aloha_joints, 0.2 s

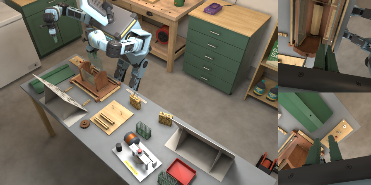R joints 144 72 -100 115 -74 103 76, 408 -375 317, 0 0 -100, -54 -84 0, 19. L joints 138 17 -92 123 -68 82 15, 308 17 278, 0 0 -100, -100 -1 0, 2. Torso joints 431. Base. Camera 1178 1343 1440, -50 -49 -72, -68 73 -3
[2.404, 0.296, -1.603, 2.148, -1.185, 1.433, 0.257, 0.02, 2.513, 1.254, -1.745, 2.000, -1.287, 1.800, 1.329, 0.17, 0.431, 0.000, 0.000, 0.000]

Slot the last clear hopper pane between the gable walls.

[2.391, 0.299, -1.613, 2.158, -1.202, 1.422, 0.257, 0.00, 2.513, 1.254, -1.745, 1.999, -1.287, 1.800, 1.329, 0.17, 0.431, 0.000, 0.000, 0.000]
